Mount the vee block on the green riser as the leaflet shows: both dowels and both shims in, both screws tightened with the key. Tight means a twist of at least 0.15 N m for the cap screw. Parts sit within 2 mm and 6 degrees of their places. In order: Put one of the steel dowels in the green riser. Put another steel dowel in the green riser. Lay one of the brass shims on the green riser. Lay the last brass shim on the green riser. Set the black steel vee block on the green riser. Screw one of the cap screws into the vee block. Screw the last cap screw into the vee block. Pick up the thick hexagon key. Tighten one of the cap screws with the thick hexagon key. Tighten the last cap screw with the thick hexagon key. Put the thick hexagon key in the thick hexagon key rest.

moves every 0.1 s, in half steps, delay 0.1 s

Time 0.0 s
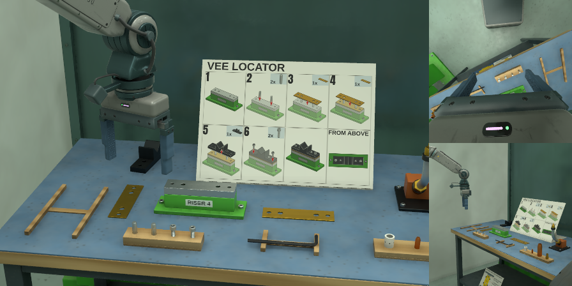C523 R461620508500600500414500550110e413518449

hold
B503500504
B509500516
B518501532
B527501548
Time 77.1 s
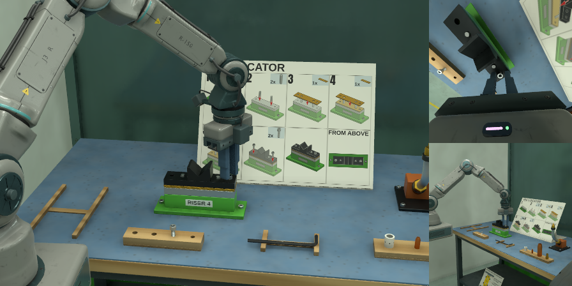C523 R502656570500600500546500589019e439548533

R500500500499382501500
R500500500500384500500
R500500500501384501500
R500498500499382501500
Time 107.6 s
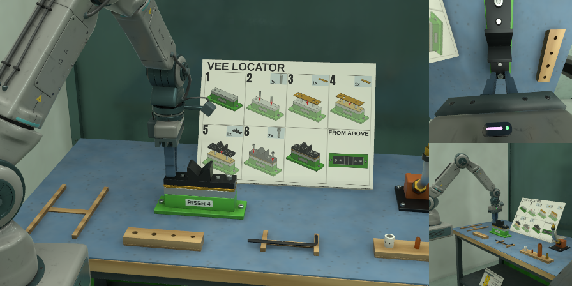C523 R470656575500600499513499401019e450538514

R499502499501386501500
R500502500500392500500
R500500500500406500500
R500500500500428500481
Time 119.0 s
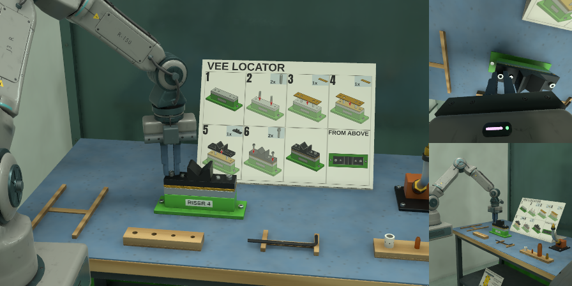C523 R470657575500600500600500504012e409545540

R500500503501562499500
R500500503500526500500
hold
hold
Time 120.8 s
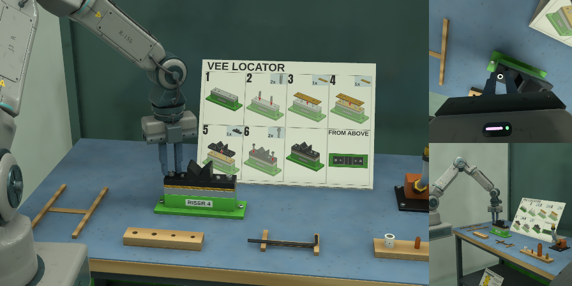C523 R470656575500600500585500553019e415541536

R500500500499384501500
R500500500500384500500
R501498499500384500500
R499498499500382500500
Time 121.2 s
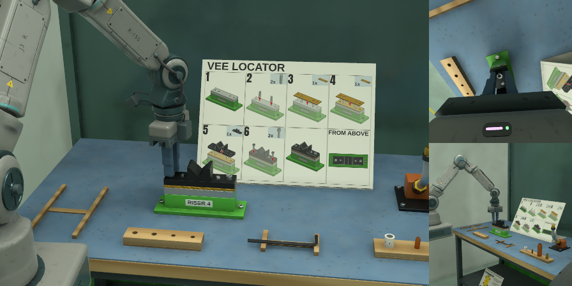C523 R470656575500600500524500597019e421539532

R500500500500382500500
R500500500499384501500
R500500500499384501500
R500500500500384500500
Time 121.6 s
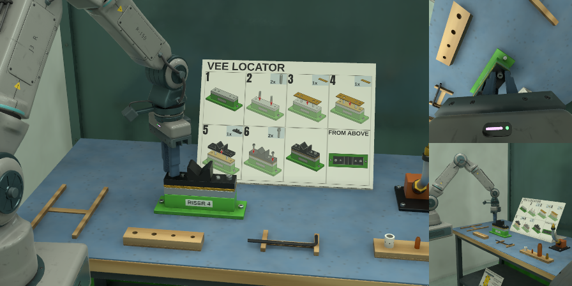C523 R470656575500600500440500580019e428537527

R500500500500384500500
R500500500500384500500
R501500499500384500500
R500500497499384501500
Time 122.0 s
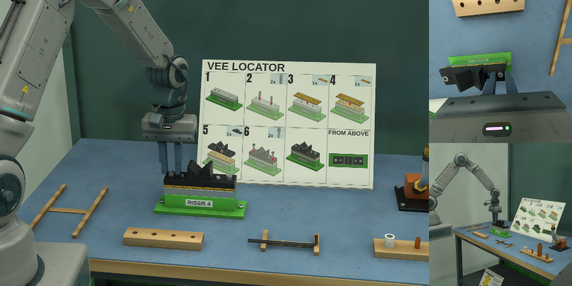C523 R470656575500600500400500493019e437536521

R499500499499384501500
R500500500500384500500
R500500500500384500500
R500500500500384500500
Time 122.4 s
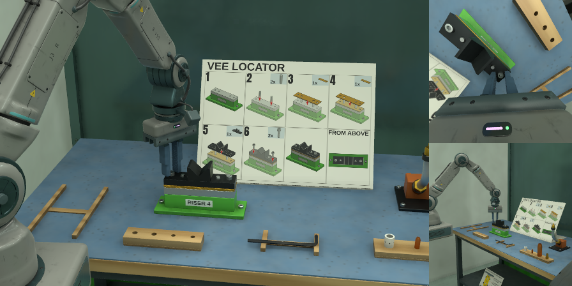C523 R470656575500600500434500425019e442537518

R500500500500384500500
R500500500500382500500
R500500500499382501500
R500502500499384501500
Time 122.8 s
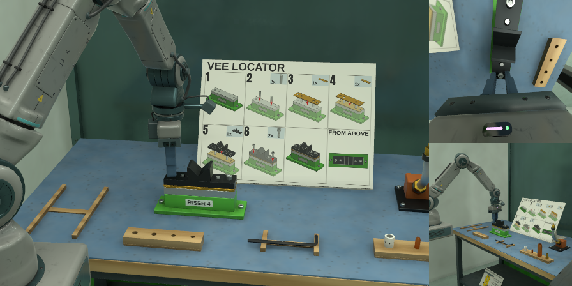C523 R470656575500600500527500404019e452539513

R500502500501386501500
R499500499501398501500
R500500500500414500481e534514480
R500500500500448500500
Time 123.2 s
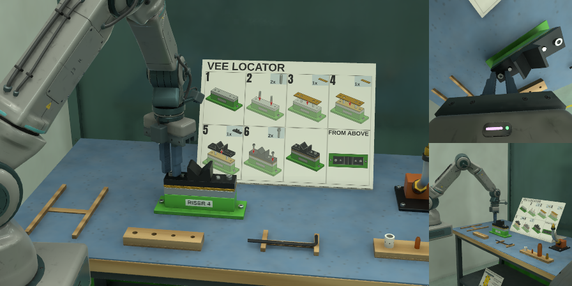C523 R470656575500600500585500447019e457541509

hold
R500502500500498500500
R500502500500504500500
R500502500500532500500
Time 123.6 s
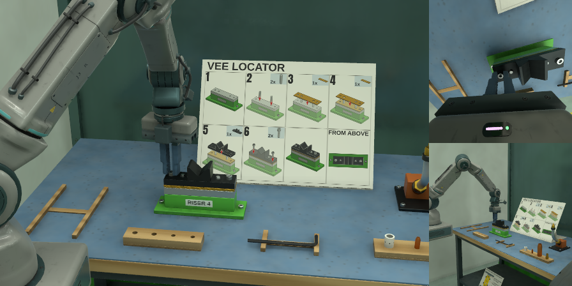C523 R470656575500600500595500468012e460542507

R500502500500566500500
R500502500500592500500
R500502500500608500500
R500502500500616500500
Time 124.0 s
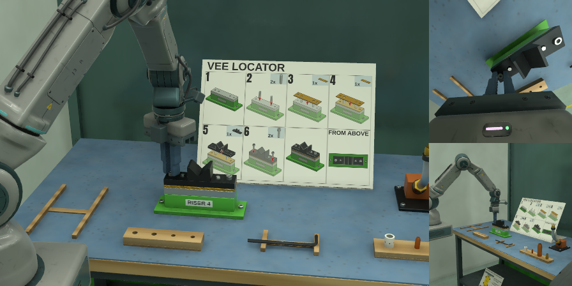C523 R470656575500600500572500431012e457540510

R500502500500618500500
R500502500499618499500
R499502501499616499500
R499502501499616499500
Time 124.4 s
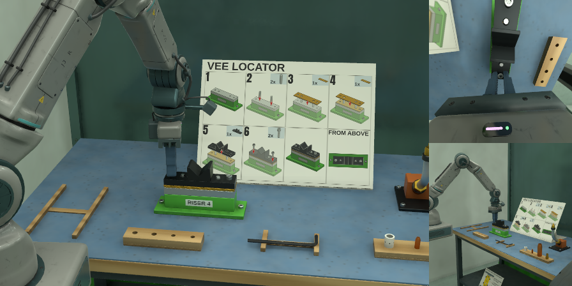C523 R470656575500600500481500402012e447537515

R499502501500616500500
R500500503500616500500
R500500503500618500500
R500500503501618499500
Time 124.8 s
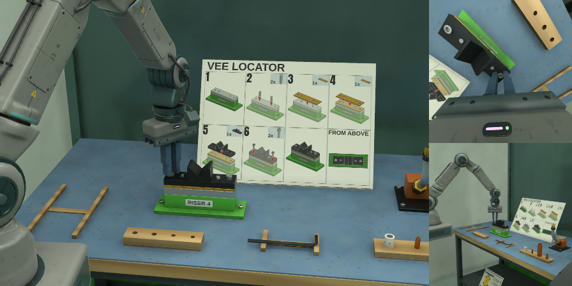C523 R470656575499600500412499452012e440537520

R500502503501616499500
R500502503501616499500
R500502503500616500500
R500502503500616500500
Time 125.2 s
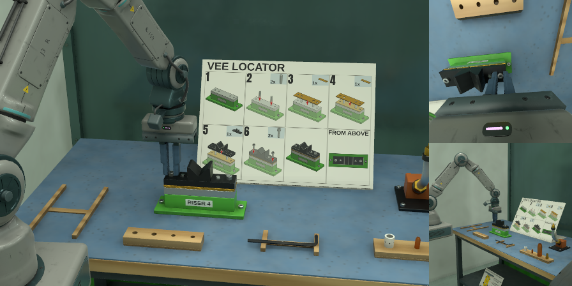C523 R470656575500600500408500538012e433537524

R500502503501616499500
R500502503501616499500
R500502503500616500500
R500502503500618500500
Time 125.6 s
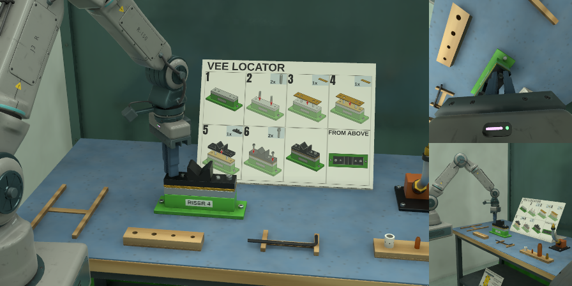C523 R470657575500600500460500592012e427537528

R501502501501618499500
R501502501501616499500
R501502501501616499500
R500502503500616500500
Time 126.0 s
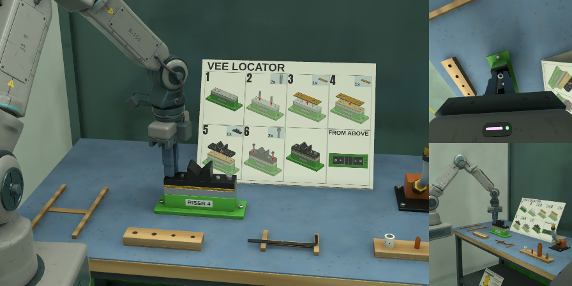C523 R470657575500600500546500589012e420539533

R500502503500616500500
R500502503501616499500
R500502503501616499500
R500502503501604499500
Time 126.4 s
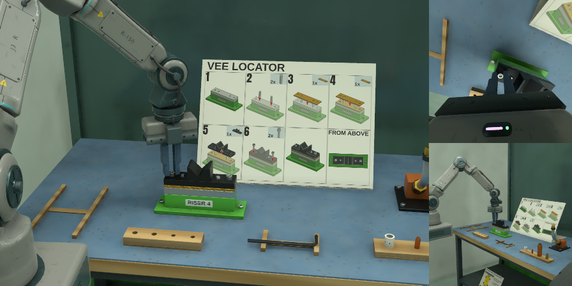C523 R470657575500600500598500521012e412543538

R500500503500586500500
R500500503500552500500
hold
hold
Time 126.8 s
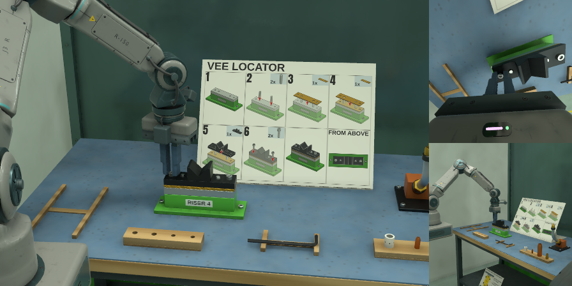C523 R470657575500600500591500459012e407547542

R500500503501498499510
R500500503501498499507
hold
hold
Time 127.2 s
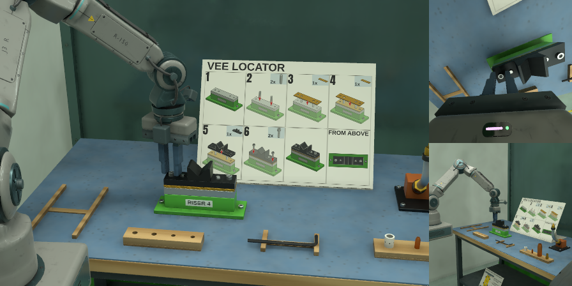C523 R470657575500600500591500458019e407547542

hold
hold
R500486500
R503468497500502500500
R519442485503514497500
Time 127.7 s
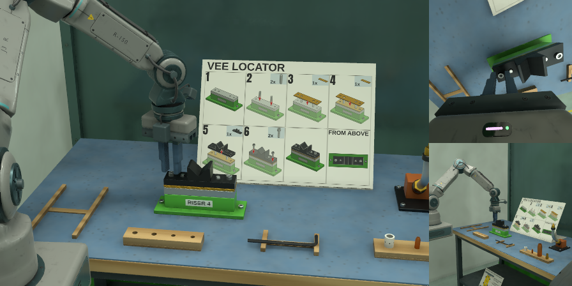C523 R470655575500600500591500459019e406546541

R541422467508530494493
R565430446515546492500
R583448432518556492500
R595470427521562492500
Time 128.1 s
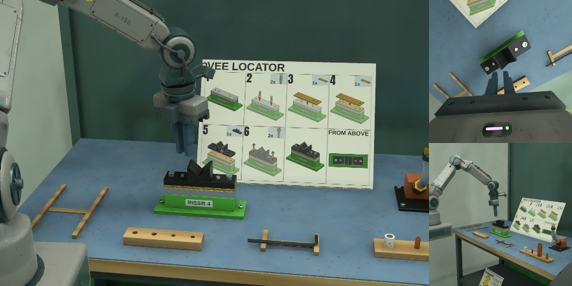C523 R481641567506600508577500436012e406539534

R598486424525566493500
R598500421527566494500
R598510421528564496500
R594528423528560499500
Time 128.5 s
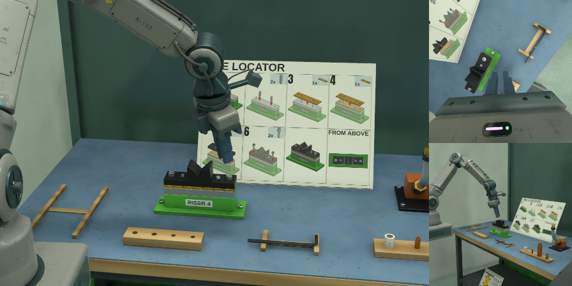C523 R505639548519596522532516407012e420535528

R591542426528554501500
R583560432526548501500
R573574439523542502500
R557584454518530500500
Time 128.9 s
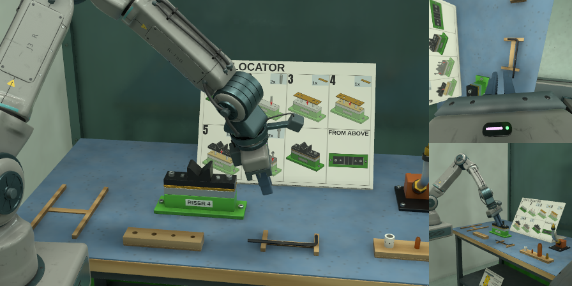C523 R522649535526591531499533405012e436539526

R541588467513520501500e578558509
R523574480507510501500e555552514
R510552492
R503526497
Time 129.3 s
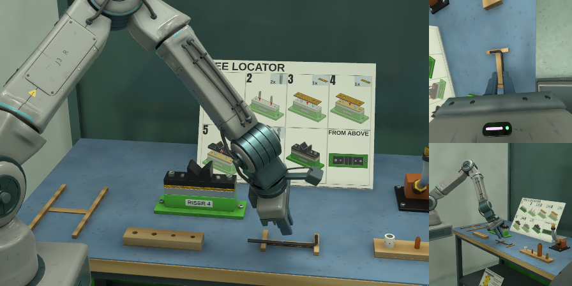C523 R530666528530589535486540410012e453550527

hold
hold
hold
R500514508
R501530514
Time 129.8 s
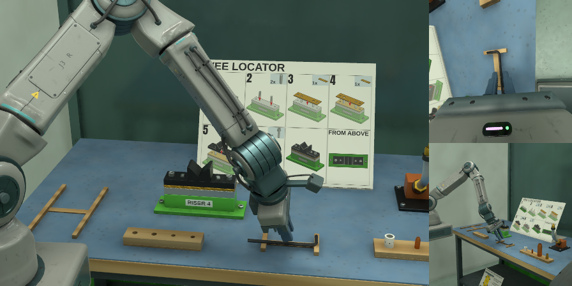C523 R530668528530589535486540410012e455553528

R502534515
R502530513
R502518507
R500506503
